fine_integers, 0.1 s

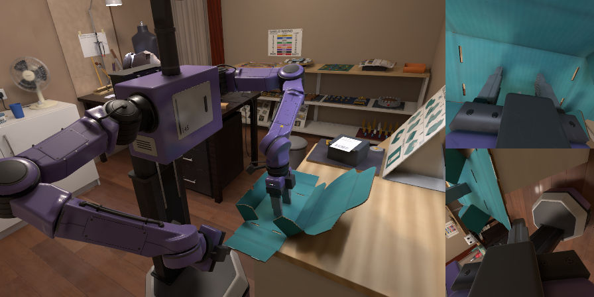R 371 -245 14, 2 70 -71, -2 -71 -70, 0. L 445 -8 17, 14 0 -99, -3 -100 0, 60. Base. Camera 678 -673 573, -50 75 -44, 85 53 -7
37141,-24493,1438,-23601,291,-126,0,44476,-836,1659,31322,-416,2247,6016,0,0,0

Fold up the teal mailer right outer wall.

38193,-22652,5724,-23588,260,-87,0,44459,-789,1047,31330,-413,2217,6102,3,-2,1
